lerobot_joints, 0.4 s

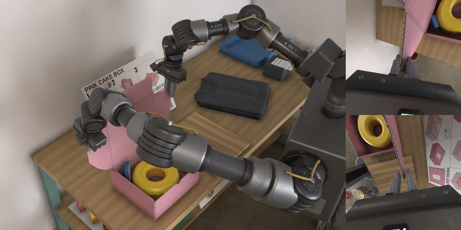R joints 119 3 -123 63 -66 42 -104, 640 -87 281, 3 13 -99, 97 -23 0, 15. L joints 118 27 -128 65 -52 25 -148, 737 306 281, 39 -16 -91, -88 22 -42, 16. Torso joints 714. Base. Camera 46 980 1188, 37 -67 -64, -88 -48 1
{"right_j1.pos": 119.1, "right_j2.pos": 2.8, "right_j3.pos": -122.9, "right_j4.pos": 62.8, "right_j5.pos": -66.4, "right_j6.pos": 41.9, "right_j7.pos": -103.8, "right_grip.pos": 14, "left_j1.pos": 118.2, "left_j2.pos": 26.8, "left_j3.pos": -127.7, "left_j4.pos": 65.0, "left_j5.pos": -52.0, "left_j6.pos": 25.0, "left_j7.pos": -148.3, "left_grip.pos": 15, "t1.pos": 714.3, "forward.pos": 0.0, "left.pos": 0.0, "turn_left.pos": 0.0}

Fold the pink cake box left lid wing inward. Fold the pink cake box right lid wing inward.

{"right_j1.pos": 118.9, "right_j2.pos": 3.6, "right_j3.pos": -121.0, "right_j4.pos": 64.7, "right_j5.pos": -67.0, "right_j6.pos": 39.7, "right_j7.pos": -99.9, "right_grip.pos": 0, "left_j1.pos": 118.4, "left_j2.pos": 27.1, "left_j3.pos": -127.2, "left_j4.pos": 66.3, "left_j5.pos": -53.2, "left_j6.pos": 23.7, "left_j7.pos": -145.4, "left_grip.pos": 14, "t1.pos": 714.3, "forward.pos": -0.1, "left.pos": 0.0, "turn_left.pos": 0.0}
